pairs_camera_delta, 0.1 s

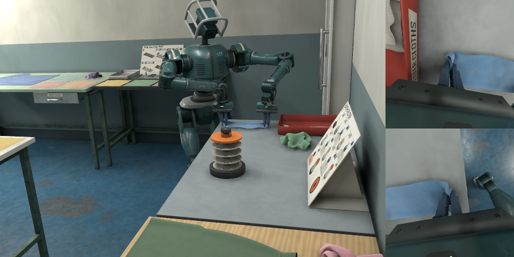R 178 -27 2302, 11 95 29, -96 2 28, 8. L 402 -20 2236, 1 95 31, -96 -8 27, 5. Base. Camera 712, -6 -95 -31

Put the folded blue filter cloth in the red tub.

R: position x=-1 y=+4 z=+2 rotation rx=+0.3 ry=-0.1 rz=+0.4 grip=-2 | L: position x=+0 y=+4 z=+2 rotation rx=+0.3 ry=+0.0 rz=+0.1 grip=-3 | base forward=+0 left=+0 turn_left=+0.0
